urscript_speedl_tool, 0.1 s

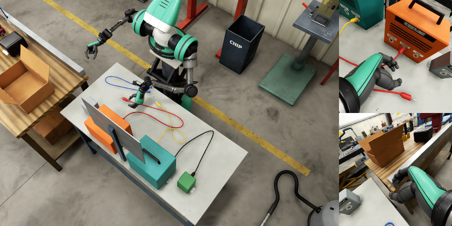R -625 1741 1473, -14 57 -81, -99 0 17, 32, tips 15 23 125, 24 70 125, 6 71 125, -10 40 66, -21 39 60. L -308 1824 1116, -71 68 15, -10 -31 95, 30, tips 15 -24 124, 24 -70 125, 6 -69 125, -10 -40 66, -21 -39 59. Base. Camera 1936, -1 87 49, 100 1 0

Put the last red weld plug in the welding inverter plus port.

speedl(in_tool([0.000, 0.000, 0.000, 0.00, 0.00, 0.00]), a=5) # right
rq_move(170) # right
set_thumb([0.000, 0.000, 0.000]) # right
set_index([0.000, 0.000, 0.000]) # right
set_middle([0.000, 0.000, 0.000]) # right
set_ring([0.000, 0.000, 0.000]) # right
set_little([0.000, 0.000, 0.000]) # right
speedl(in_tool([-0.029, 0.069, 0.041, -0.04, -0.16, 0.68]), a=5) # left
rq_move(174) # left
set_thumb([0.000, 0.000, 0.000]) # left
set_index([0.000, 0.000, 0.000]) # left
set_middle([0.000, 0.000, 0.000]) # left
set_ring([0.000, 0.000, 0.000]) # left
set_little([0.000, 0.000, 0.000]) # left
set_base([0.000, 0.000, 0.00])
